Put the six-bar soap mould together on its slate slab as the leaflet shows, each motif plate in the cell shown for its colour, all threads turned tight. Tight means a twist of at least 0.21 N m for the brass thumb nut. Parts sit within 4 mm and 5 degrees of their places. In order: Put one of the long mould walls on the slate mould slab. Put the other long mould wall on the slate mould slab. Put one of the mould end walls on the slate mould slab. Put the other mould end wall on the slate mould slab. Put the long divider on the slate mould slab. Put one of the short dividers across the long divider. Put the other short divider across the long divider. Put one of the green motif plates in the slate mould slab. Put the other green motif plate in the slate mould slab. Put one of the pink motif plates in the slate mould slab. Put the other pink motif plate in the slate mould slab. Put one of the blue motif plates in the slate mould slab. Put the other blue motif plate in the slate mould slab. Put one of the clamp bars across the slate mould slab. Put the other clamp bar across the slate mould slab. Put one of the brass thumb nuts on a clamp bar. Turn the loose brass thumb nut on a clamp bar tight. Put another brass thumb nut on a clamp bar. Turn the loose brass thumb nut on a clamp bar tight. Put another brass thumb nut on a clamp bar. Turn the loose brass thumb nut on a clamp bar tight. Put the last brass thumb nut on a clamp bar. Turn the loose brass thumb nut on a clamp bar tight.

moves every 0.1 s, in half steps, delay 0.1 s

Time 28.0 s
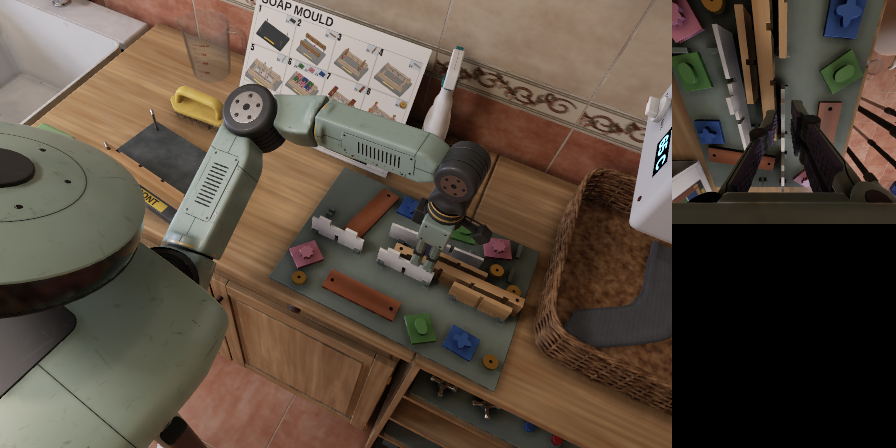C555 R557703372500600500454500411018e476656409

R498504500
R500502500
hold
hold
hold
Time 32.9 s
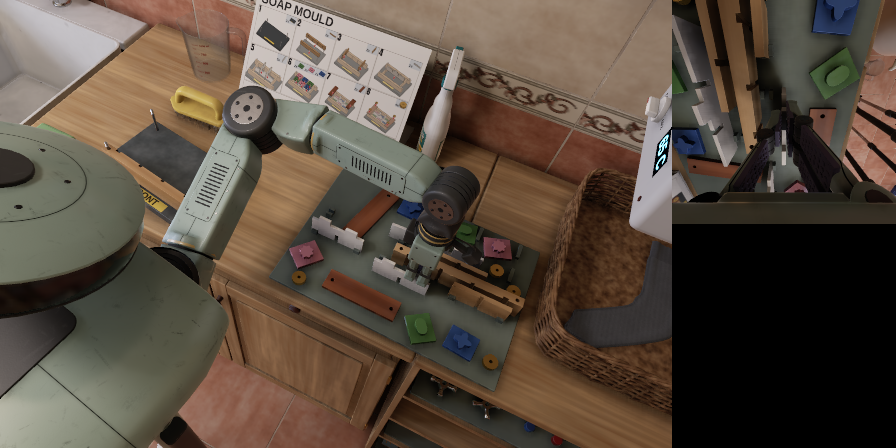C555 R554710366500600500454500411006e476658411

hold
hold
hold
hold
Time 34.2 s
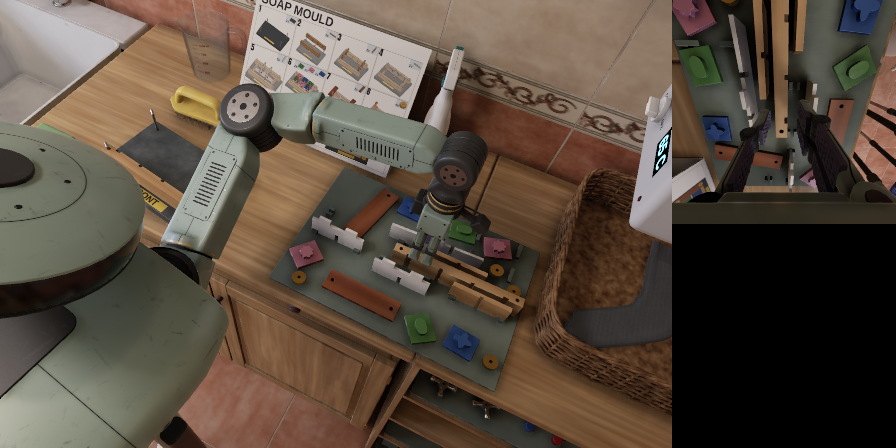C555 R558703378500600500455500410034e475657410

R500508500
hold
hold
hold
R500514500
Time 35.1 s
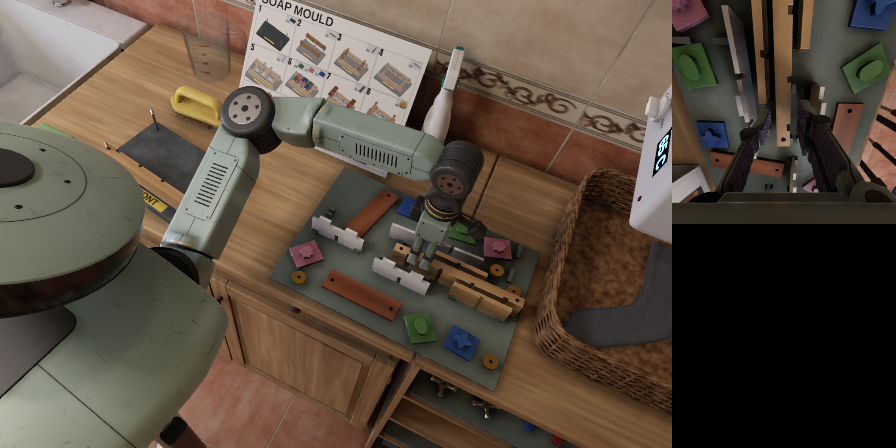C555 R558710378500600500455500410034e475660412

R500528500
R500520500
R500512500
R500506500
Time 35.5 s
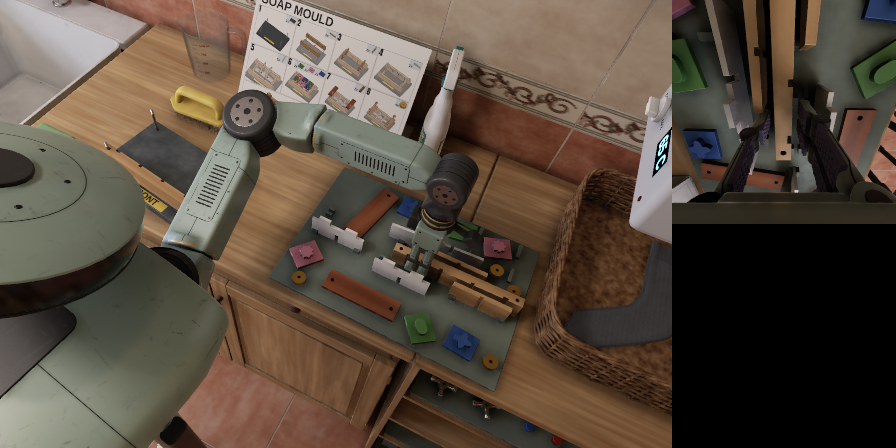C555 R558716378500600500455500411034e475663413

hold
hold
R500500500500498500466
hold
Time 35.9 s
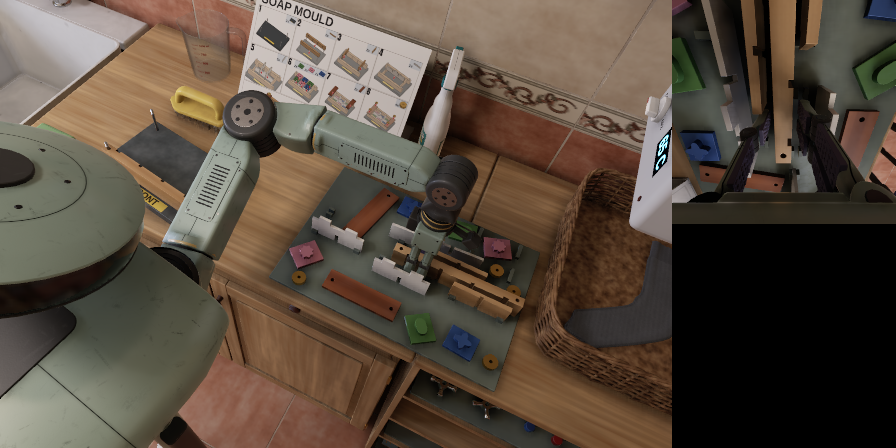C555 R558717378500600500455500411034e475663413

hold
hold
hold
hold
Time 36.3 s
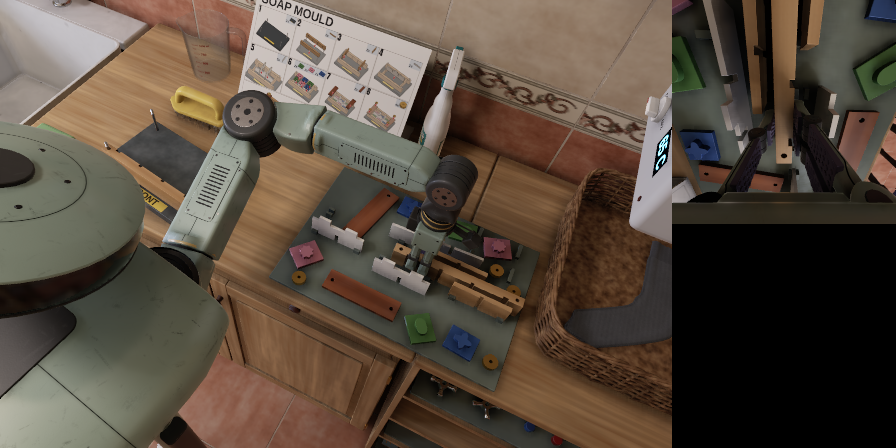C555 R558717378500600500456500410020e475663413

hold
hold
R490500504
R480500511
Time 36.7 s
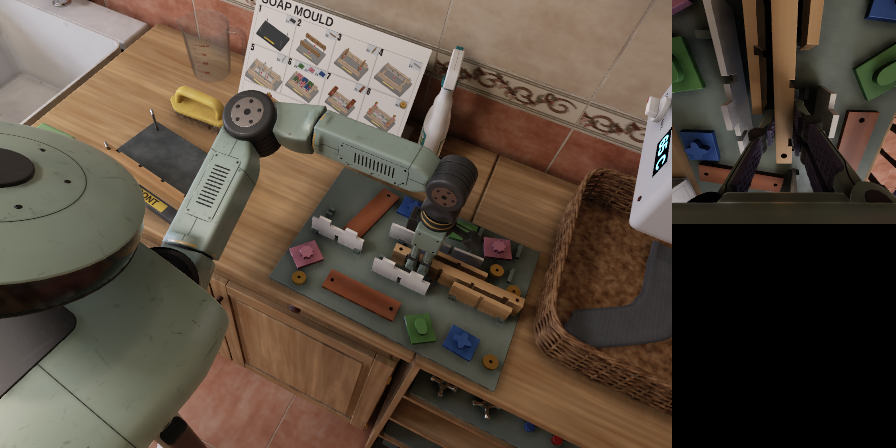C555 R558717378500600500456500410020e475663413

R474500513
R474500513
R474500515
R474500513
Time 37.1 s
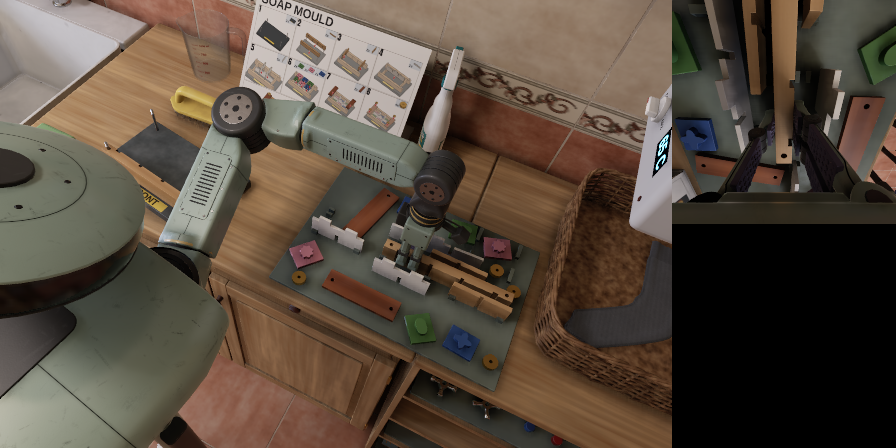C555 R552717381500600500456500410020e470663415

R474500513
R474500513
R474500513
R476500513
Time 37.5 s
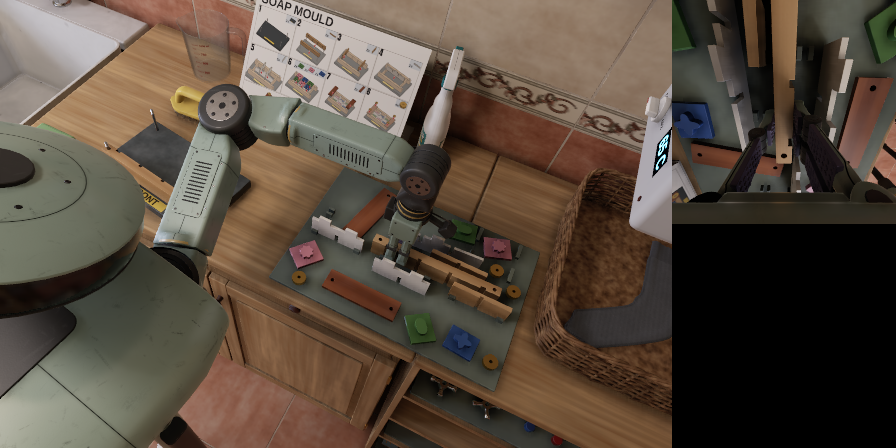C555 R547717384500600500456500410020e464663416

R482500509
R490500506
hold
hold
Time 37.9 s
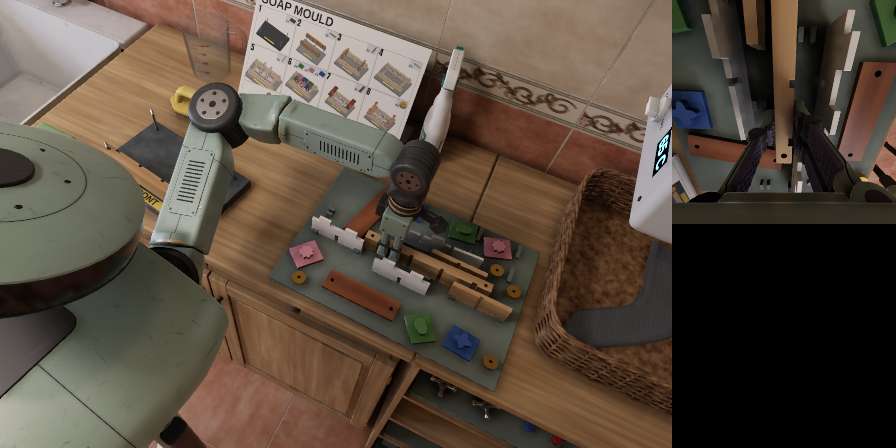C555 R544717386500600500456500410020e459663417

hold
R498498500500500500514
hold
R500500500
hold
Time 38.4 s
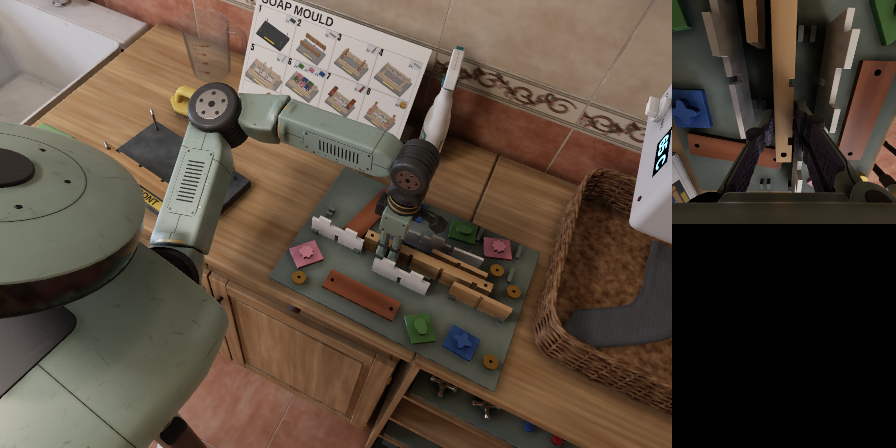C555 R543717386500600500456500410028e459663417

hold
hold
R508500496
R524500487
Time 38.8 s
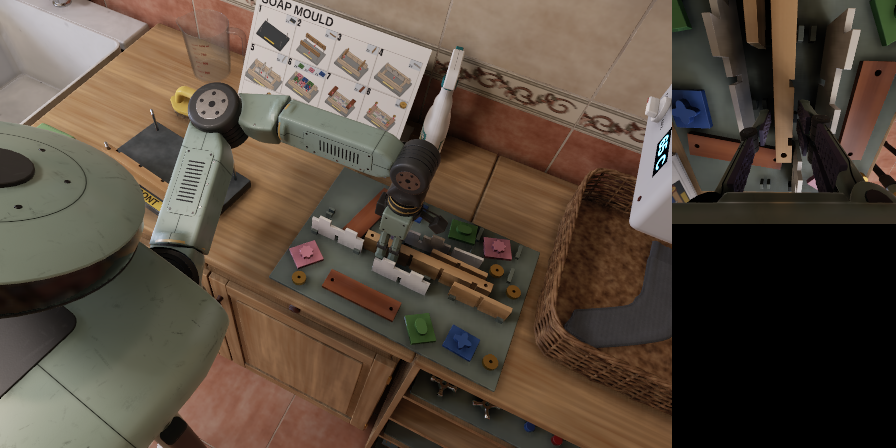C555 R544717386500600500456500410034e459663417

R537500481
R545500479
R545500479
R539500481
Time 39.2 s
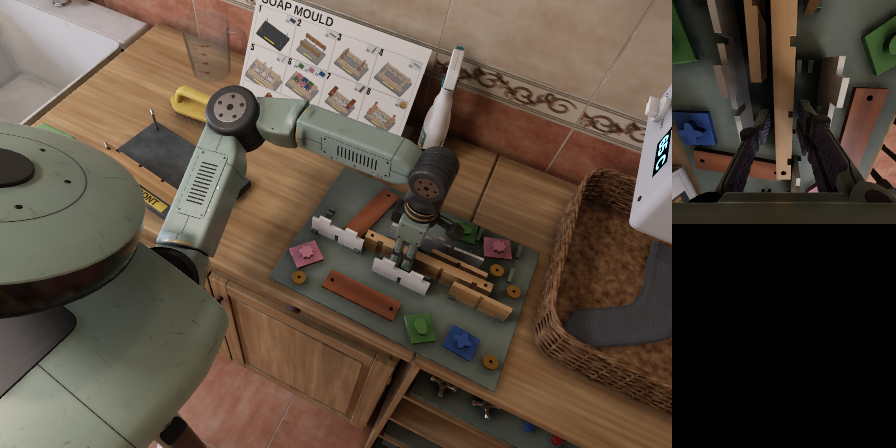C555 R552717381499600500456500410034e467663415

R530500485
R518500491
R510500496
R506498498
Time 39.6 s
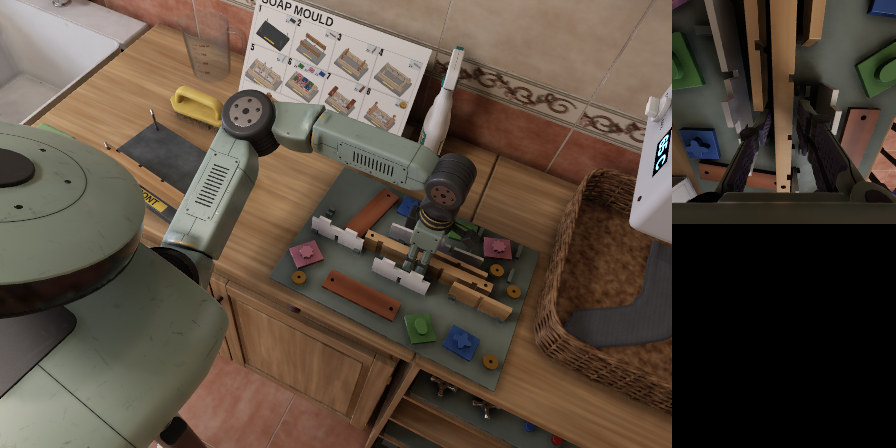C555 R557717379499600500456500410034e474663413

R504500498
hold
R500500500
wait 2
R500500500500500500466
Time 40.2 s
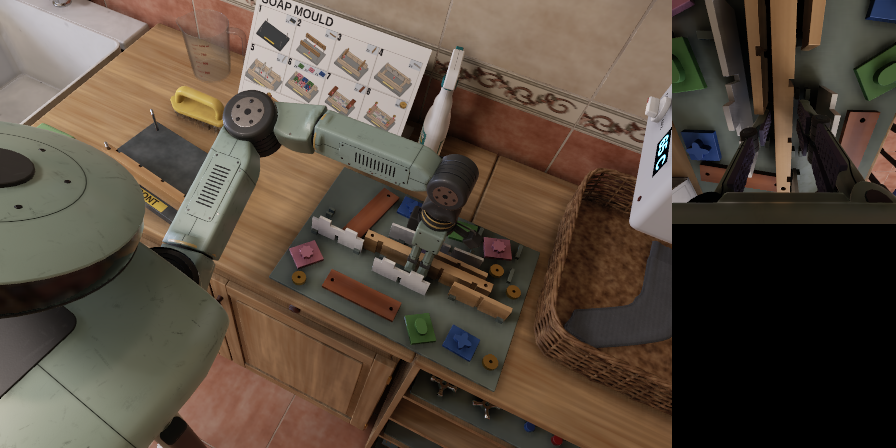C555 R558717378500600500456500410034e475663413

hold
hold
hold
hold
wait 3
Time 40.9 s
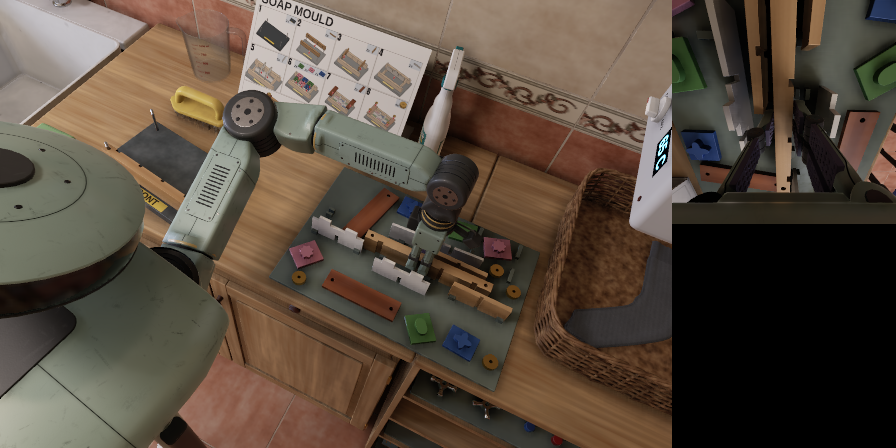C555 R558717378500600500456500410020e475663413

hold
hold
hold
hold
R500482500
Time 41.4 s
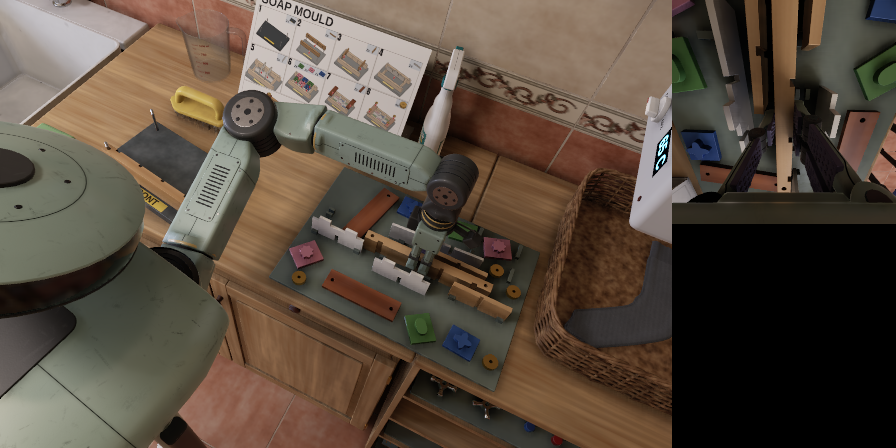C555 R558717378500600500456500410020e475663413

R500460500
R498434500
R492420504
R463422521500502500500
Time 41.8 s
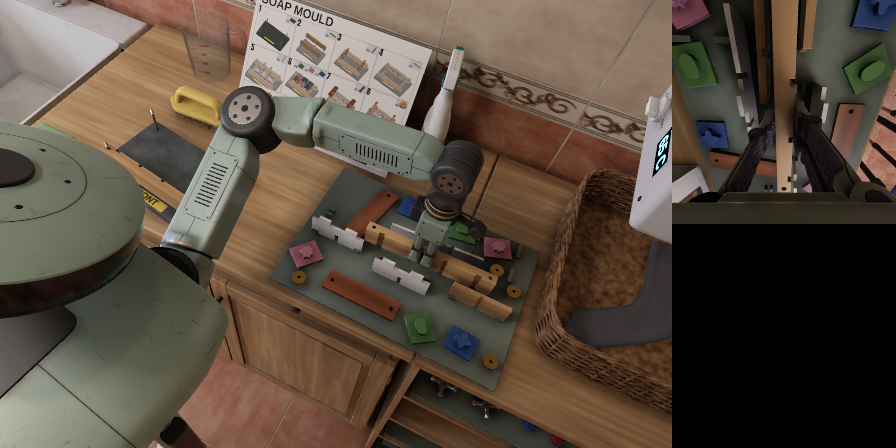C555 R558706379500600500456500410020e475659411

R429442538
R406464551500504500500
R394480557
R390490562500504502500
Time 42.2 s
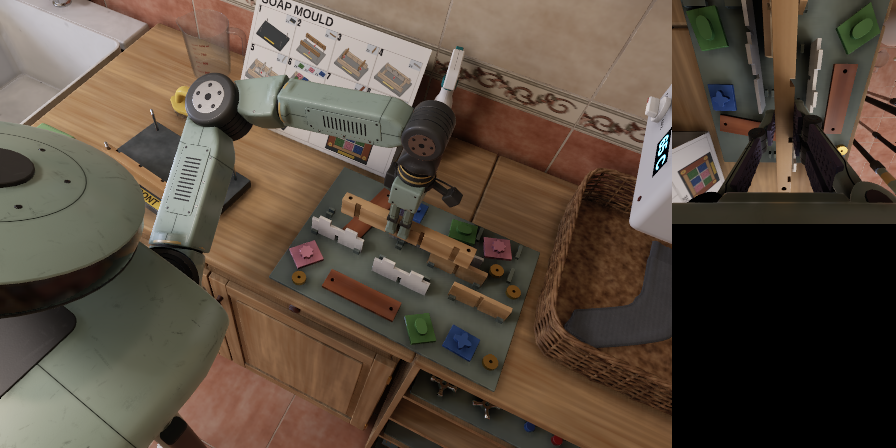C555 R542695387501600500454501411020e461655413

R390492562500504502500
R392490560500504502500
R392490558498504502500
R392492558498504502500e389510482
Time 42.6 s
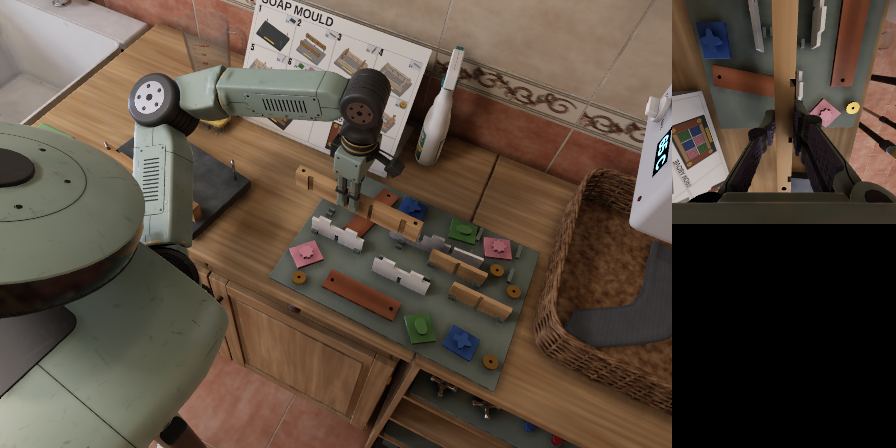C555 R518693400501600500452501413020e436658416

R392494560500504502500e389504472
R390494560e391492458
R390494562500504502500e396496453
R390496562500504502500e406502451
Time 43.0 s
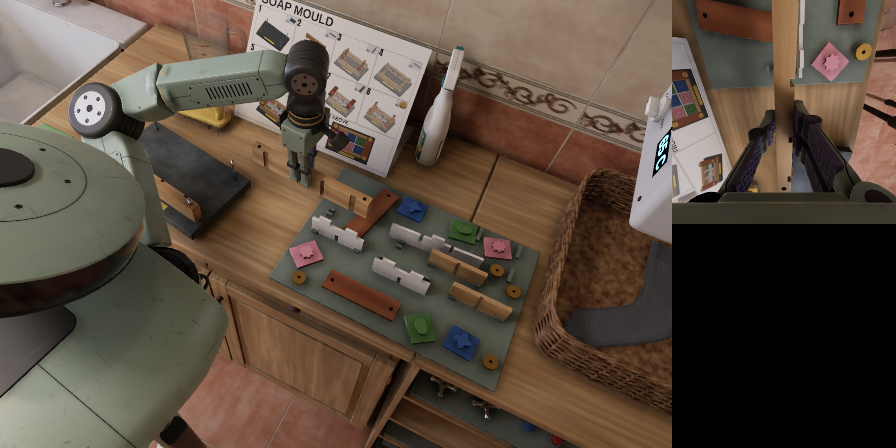C555 R494692413500600500449500414020e412660410

R394496559500504500500e416500447
R392496560500504500500e422496442
R392496560e432492440
R392500560500504502500e442504450
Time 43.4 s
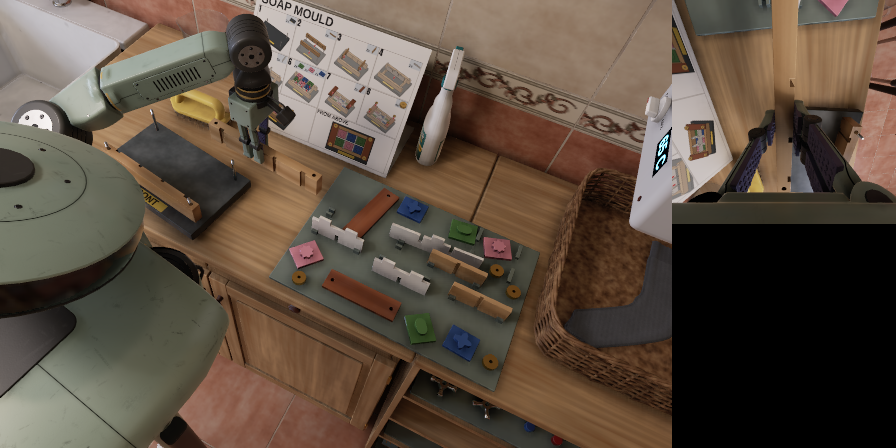C555 R474691425501600500447500415020e392660399

R394500559e452492448
R392498562502504502500e458494451
R396498557502504500500e467508467
R404500553e475500469
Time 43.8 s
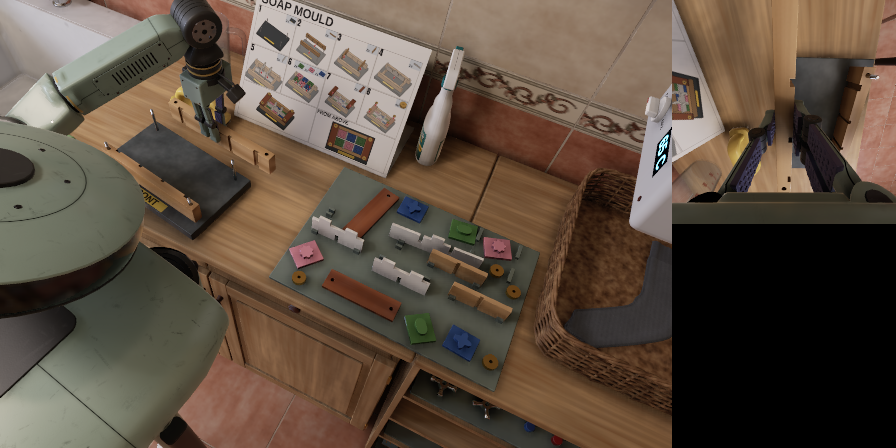C555 R447691439500600500444500417020e381659387

R417502545500502502500e485486470
R445508530e491492482
R471516519
R488516510
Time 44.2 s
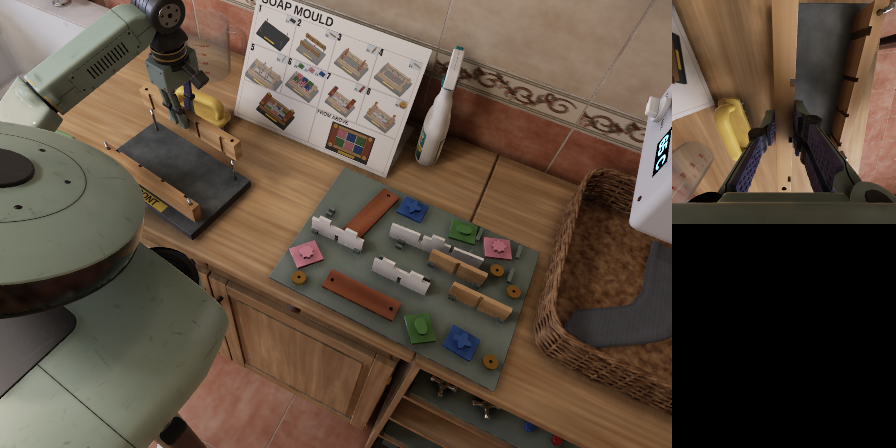C555 R432692448500600500443500418020e377659382

R496510504
R500506500
hold
hold
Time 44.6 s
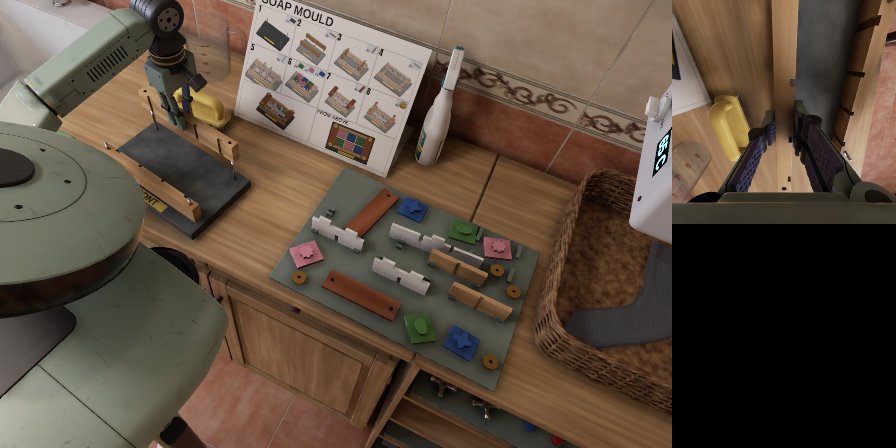C555 R431694448500600500443500418020e377660382

hold
R500502500
R500506500
R500510498
R500510498
R500512500
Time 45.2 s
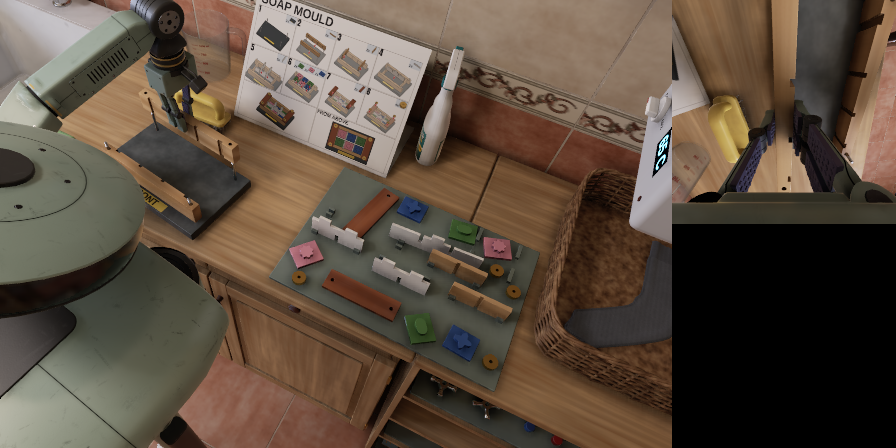C555 R431696448500600500443500418020e376661382

R500510500
R500510500
R500510500500500498500
R500510500
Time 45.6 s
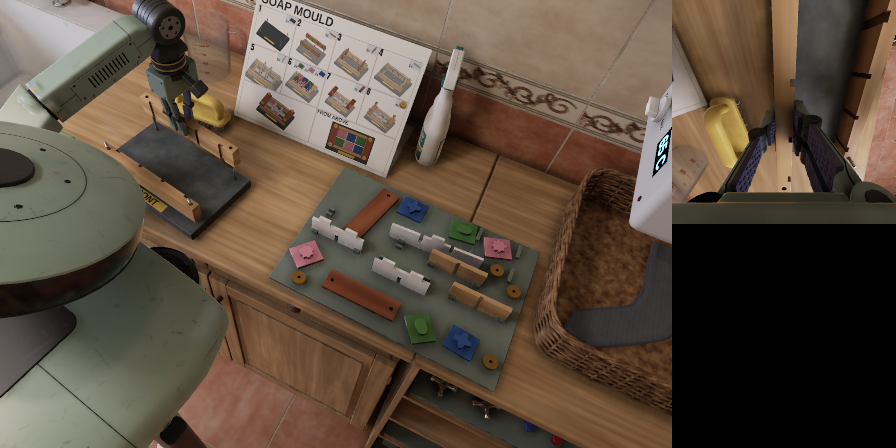C555 R431698448500600500443500418020e376662382

R500510500
R500510500
R500510500
R500510500
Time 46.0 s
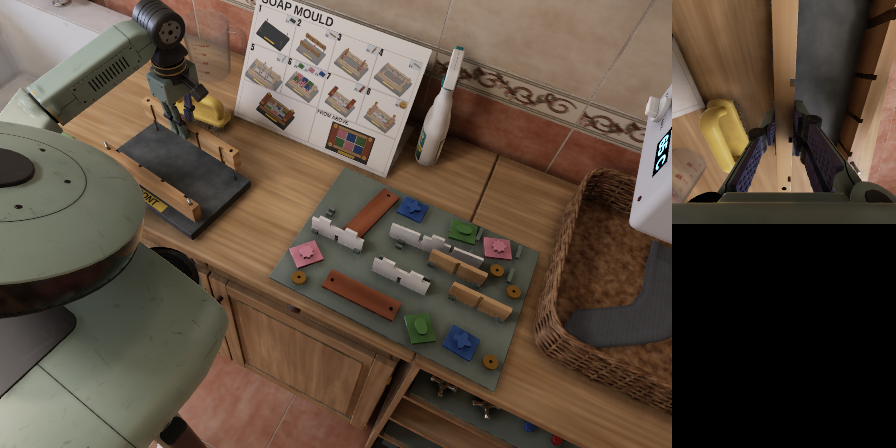C555 R431701448501600500443500418020e375664382

R500510500
R500510500
R500510500
R500510500
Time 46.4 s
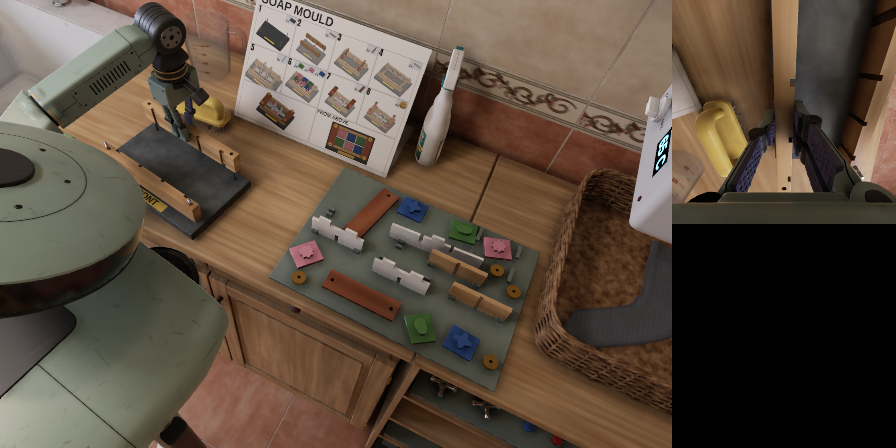C555 R431703448500600500443500418020e374665382

R500510500
R500512500
R500512500
R500510500
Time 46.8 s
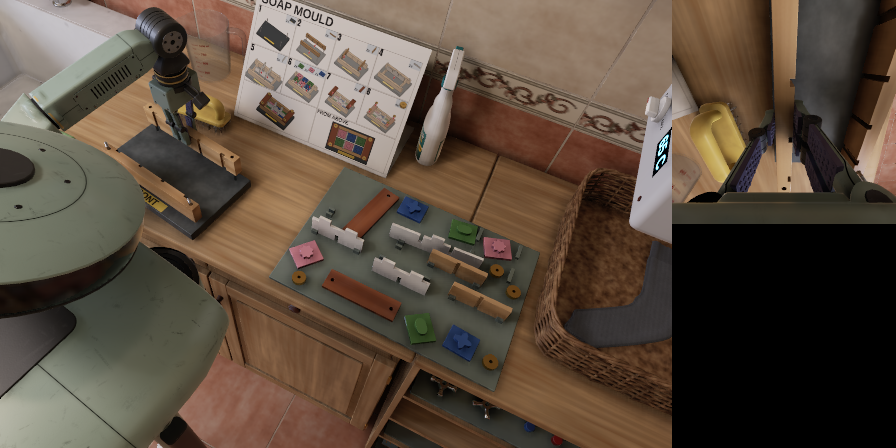C555 R431706448501600500443500418020e374666382

R500510500
R500510500
R500510500
R500510500
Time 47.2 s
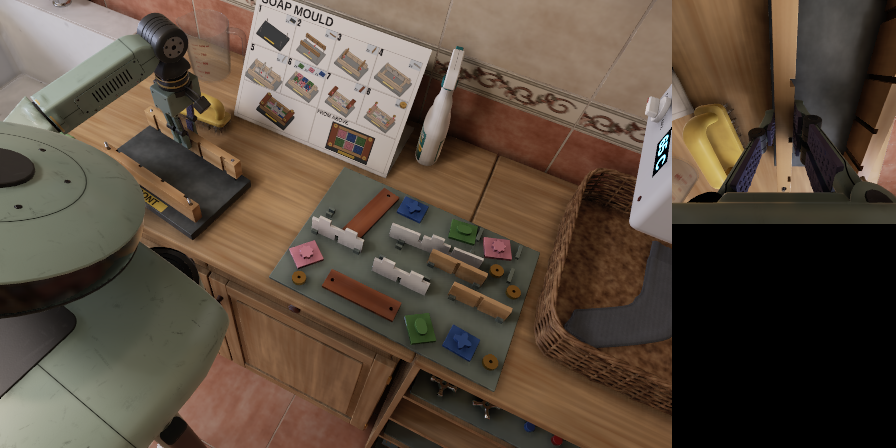C555 R431708448500600500443500418020e373668382

R500510500
R500510500
R500510500
R500510500
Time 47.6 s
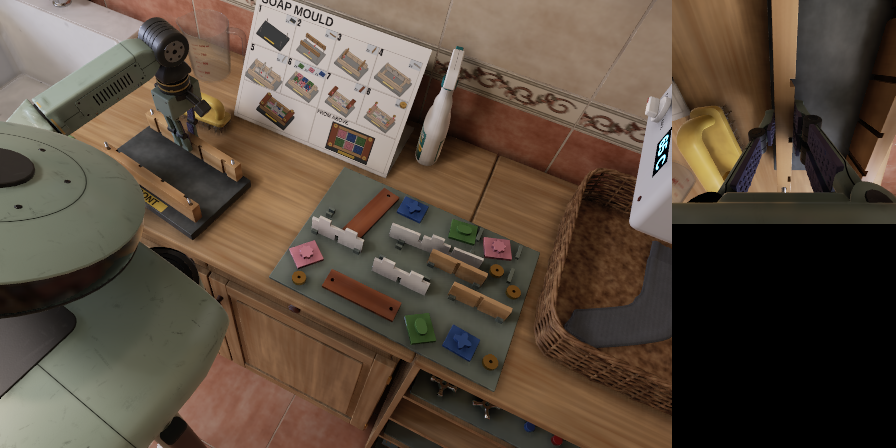C555 R431711448501600500443500418020e373669382

R500510500
R500510500
R500506500
hold
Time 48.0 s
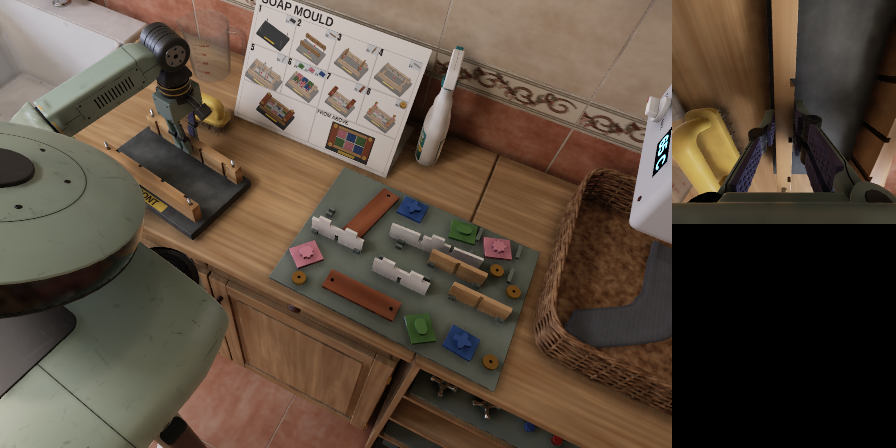C555 R431713448500600500443500418020e373670382

R500500500
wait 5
R500500500500500500514
hold
hold
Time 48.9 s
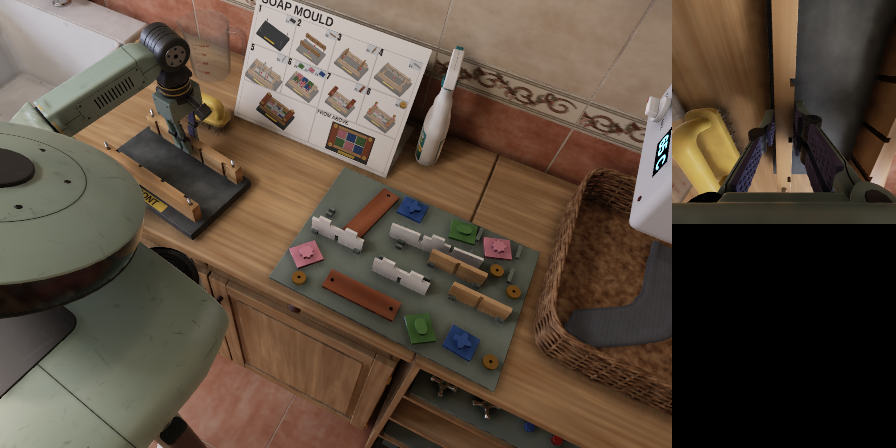C555 R431713448500600500443500418021e373670382

hold
hold
hold
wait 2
R500480500
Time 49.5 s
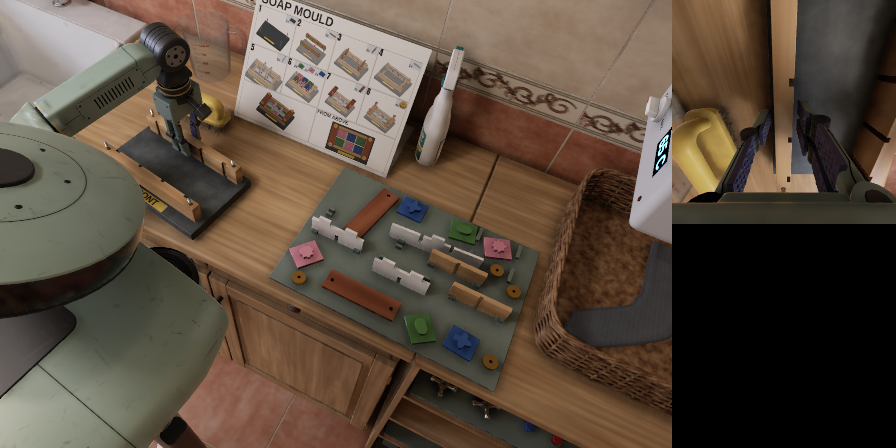C555 R431713448500600500443500418034e373670382

R504458498500500500494
R522442485
R545438473
R573450458500498500500
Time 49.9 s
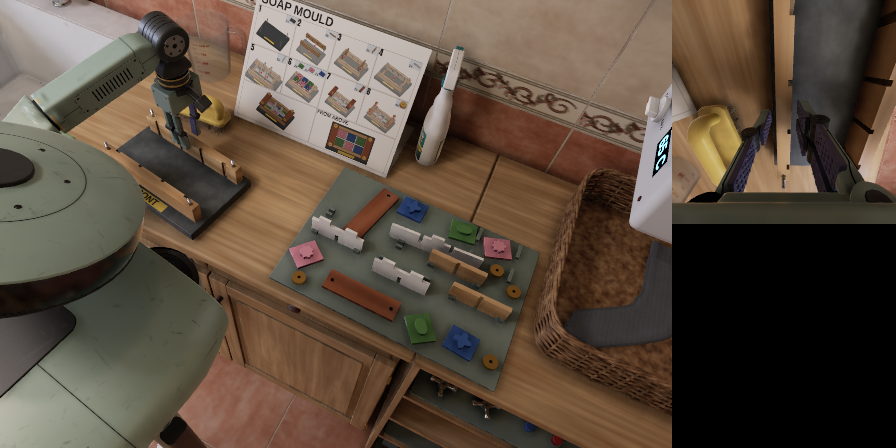C555 R433705447501600500443500418030e374666382

R596466445
R606482439498498500500
R606490439498496500500
R608496438e544494547
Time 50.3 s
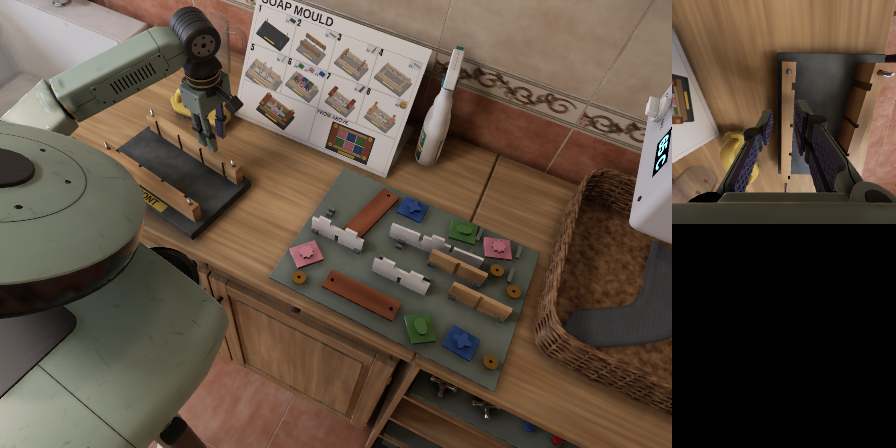C555 R452697436500600500444500417028e380658385

R608500436500498498500e550498550
R608504438500498498500
R608504438500496500500
R606504439e576490552
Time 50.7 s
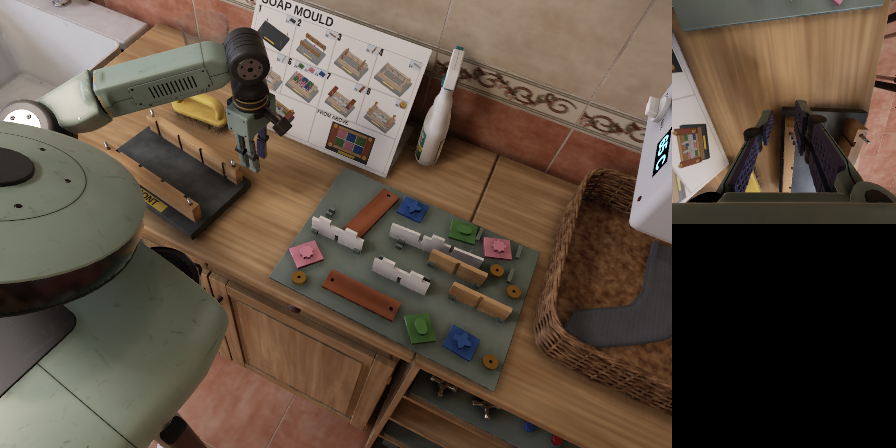C555 R475696423500600501445500416028e391655395

R608506436498498498500e582500555
R606508439498498498500e590514559
R606506439500496498500e600508551
R608506438e610514548
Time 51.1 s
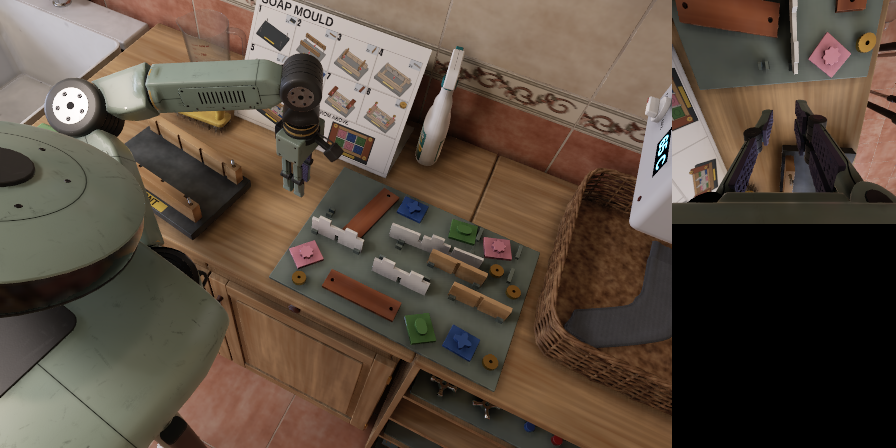C555 R498698409499600500447500415028e410653406

R606506439500498498500e613510538
R606508439e613496522
R608508436500498498500e623506518
R606506439500496498500e620512510
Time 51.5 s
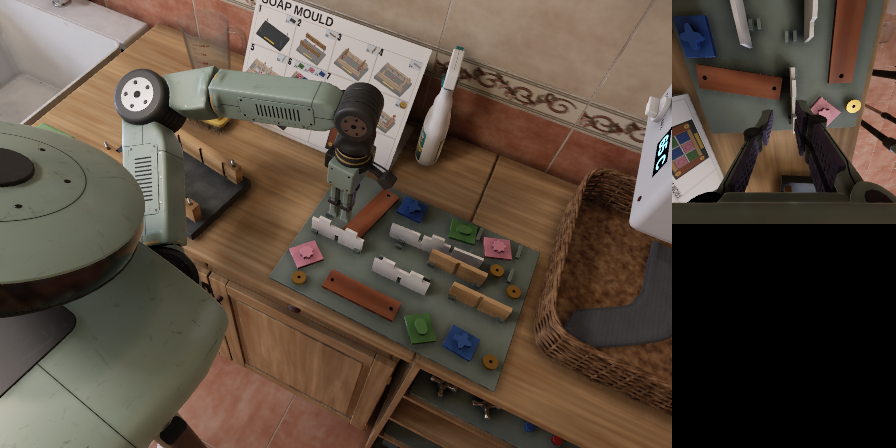C555 R521699395500600500449500414028e435654414

R608506440
R606506441500498498500
R608506438500496498500e619508478
R606506441e621526476
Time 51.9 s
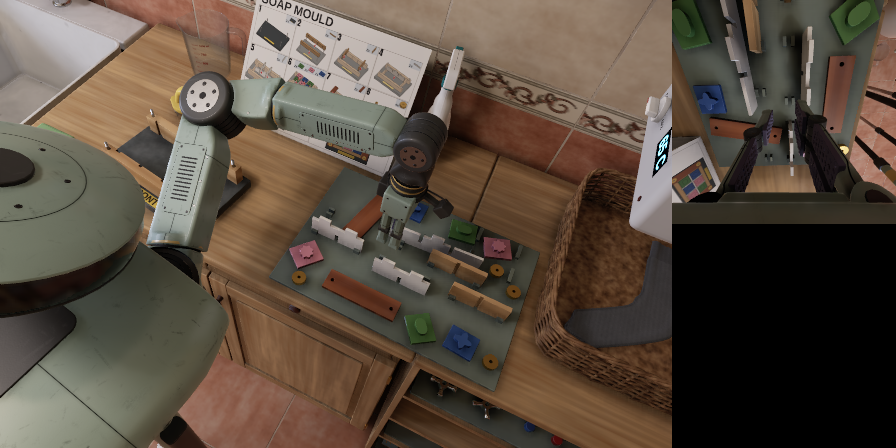C555 R542700383499600500451500413028e461654413

R606508441500498498500
R606510439500498498500
R604508441502498498500
R596508447502498498500
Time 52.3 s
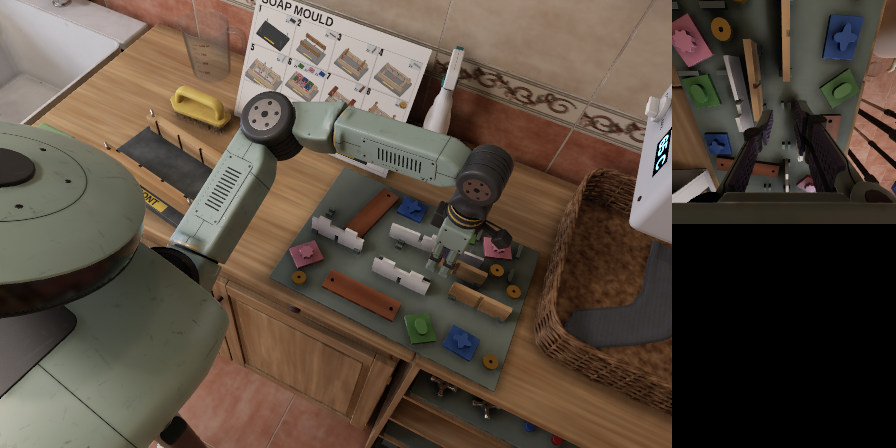C555 R567702368499600499453499412028e487657405

R581510455500498498500
R553514472
R532520487
R514518498
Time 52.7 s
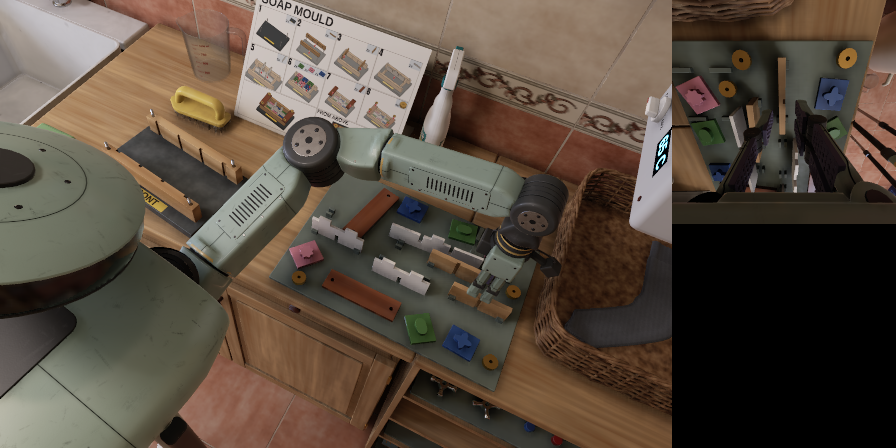C555 R584704358499600500454499411028e503659393

R504512502
R500506502
hold
hold
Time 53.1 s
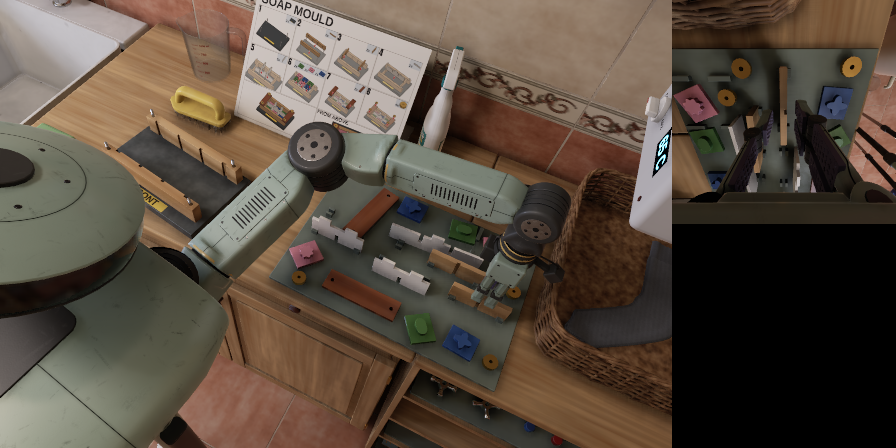C555 R586707357500600500454500411028e504661393

R500500500
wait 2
R500516500
R498532500500498500500
R498538502
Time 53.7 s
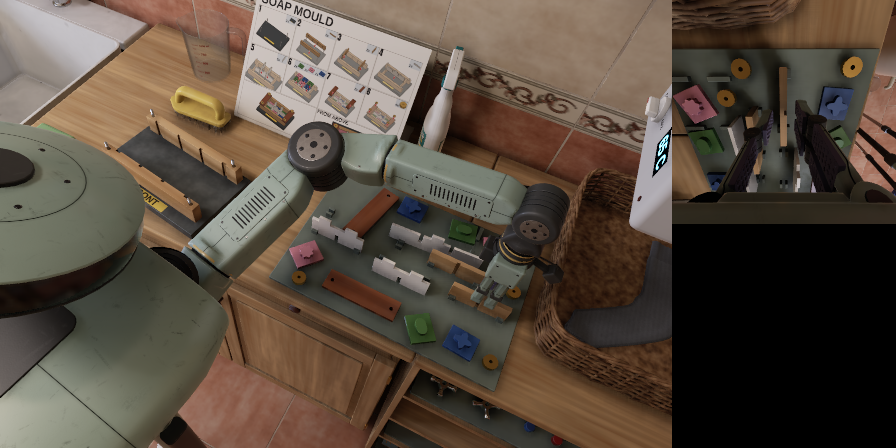C555 R586708357500600500454500411028e504661393

R500534500
R500526500
R500516500
hold
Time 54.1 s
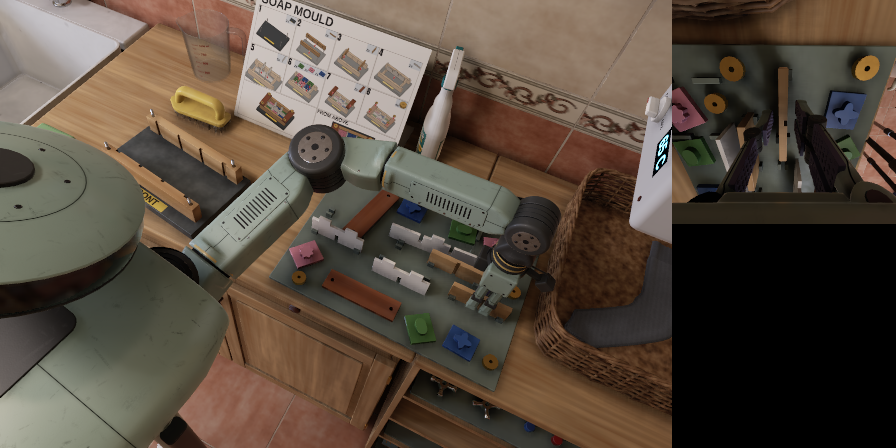C555 R586716357500600500454500411028e504664395

hold
R500500500500500500472
hold
hold
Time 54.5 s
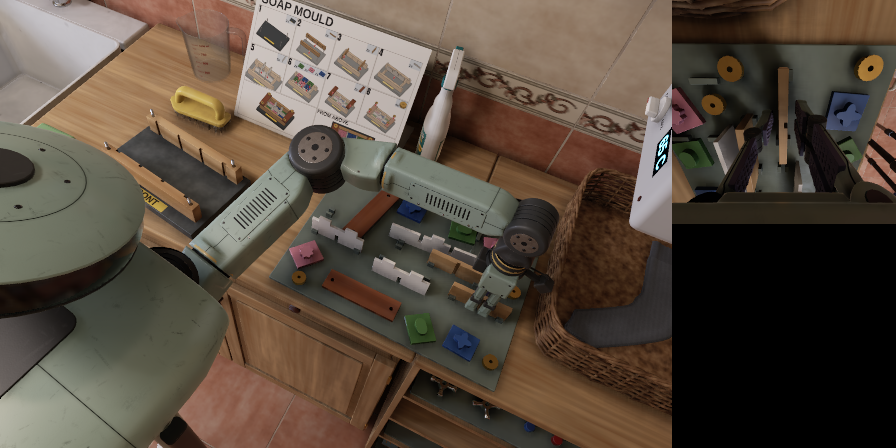C555 R586716357500600500454500411027e504665395

hold
hold
hold
hold
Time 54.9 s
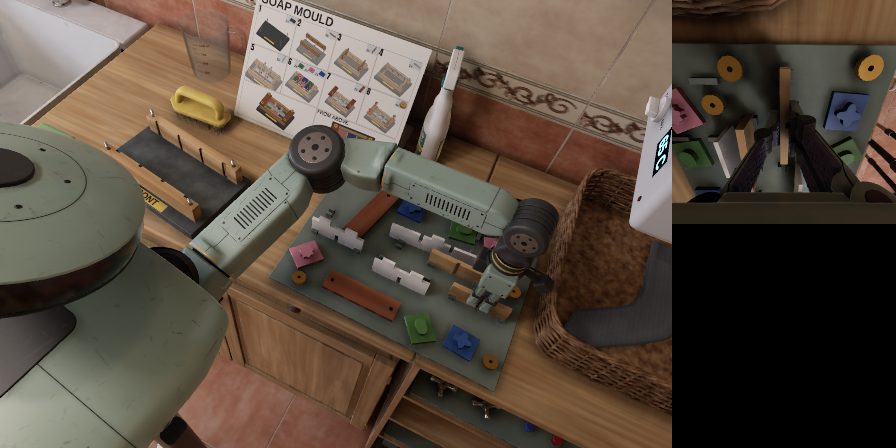C555 R586716357500600500454500411010e504665395

hold
R500480500
R498458500
R494434502
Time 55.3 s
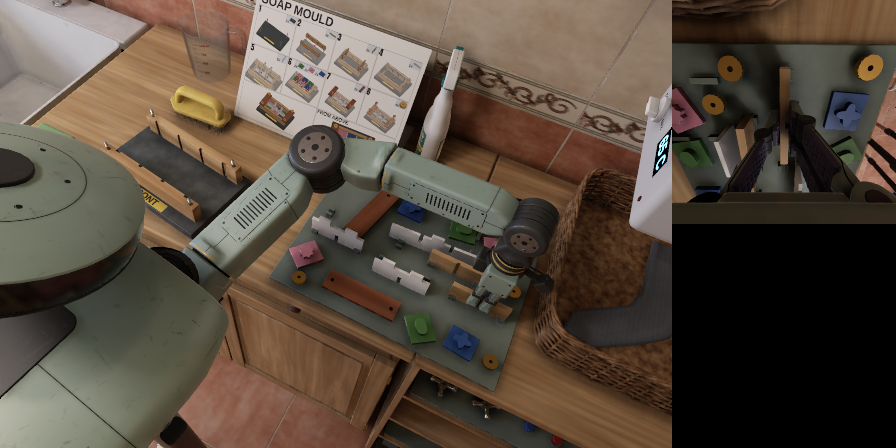C555 R586715357500600500454500411010e504664395

R482420509
R449432526500490500500
R413452543500480500500
R392472556500474500500
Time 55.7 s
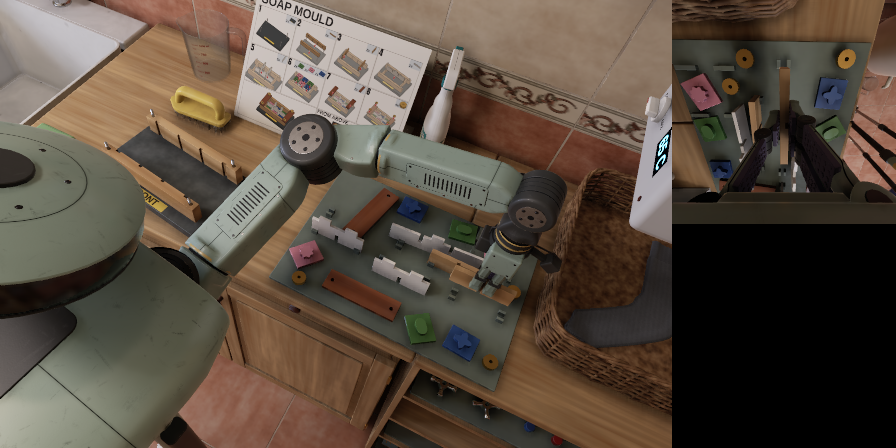C555 R581700360500600500457500410010e499657396

R388484556500474502500
R386492556498474504500
R386494556498474504500
R388494556500474502500
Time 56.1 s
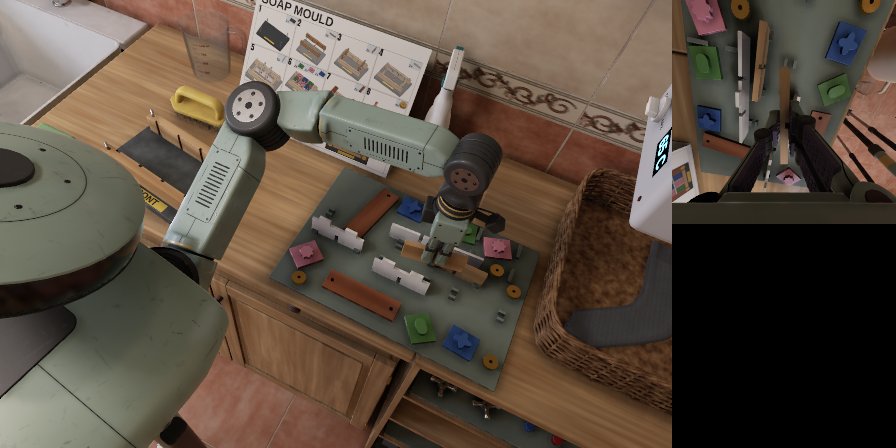C555 R557696372501600500475500403010e475652408

R384494556500472502500
R386494556498472502500e379508518
R386494558498474502500e380514510
R386496558500474502500e378514500
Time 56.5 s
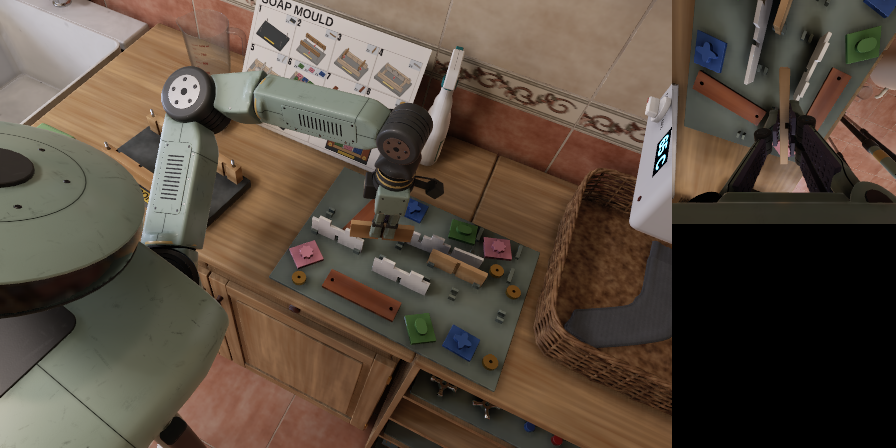C555 R533694384501600500495500400010e449652413

R386496556500474502500e380518492
R386494556500474504500
R384494558498472504500
R386496556498472502500
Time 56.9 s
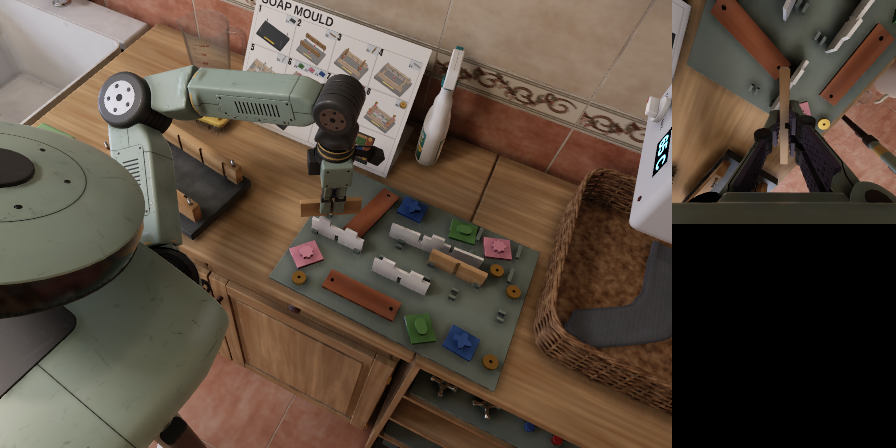C555 R508693396501600500514500401010e422656412

R386496556500474502500
R386496556500474502500e394504439
R386496556500474502500e400498429
R386494556500474502500e410498425
